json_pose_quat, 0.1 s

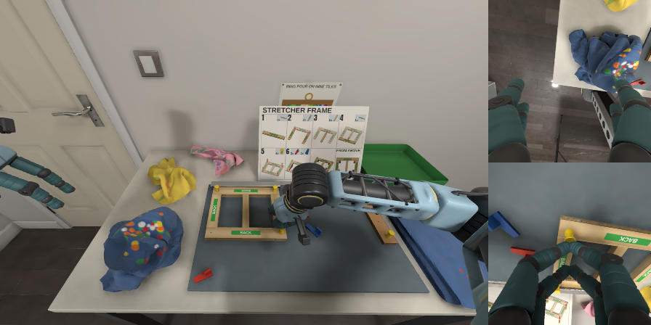R 402 -163 880, 25 3 -97, -5 100 2, 0, tips 19 -5 130, 19 6 131, -19 5 132, -19 -6 132. L 399 372 1082, 0 0 -100, 0 -100 0, 112, tips 19 66 131, 19 -66 131, -19 -66 131, -19 66 131. Base. Camera 136 -11 1357, 74 -11 -66, -14 -99 0
{"right": {"position": [0.402, -0.163, 0.880], "rotation": [0.127, -0.021, 0.992, 0.015], "gripper": 0.000, "thumb": [0.019, -0.005, 0.130], "index": [0.019, 0.006, 0.131], "middle": [-0.019, 0.005, 0.132], "ring": [-0.019, -0.006, 0.132]}, "left": {"position": [0.399, 0.372, 1.082], "rotation": [0.000, 1.000, 0.000, -0.001], "gripper": 0.112, "thumb": [0.019, 0.066, 0.131], "index": [0.019, -0.066, 0.131], "middle": [-0.019, -0.066, 0.131], "ring": [-0.019, 0.066, 0.131]}, "base": [0.000, 0.000, 0.000]}

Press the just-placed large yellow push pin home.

{"right": {"position": [0.404, -0.163, 0.871], "thumb": [0.019, 0.012, 0.121], "index": [0.019, -0.020, 0.115], "middle": [-0.019, -0.022, 0.114], "ring": [-0.019, 0.022, 0.114]}}
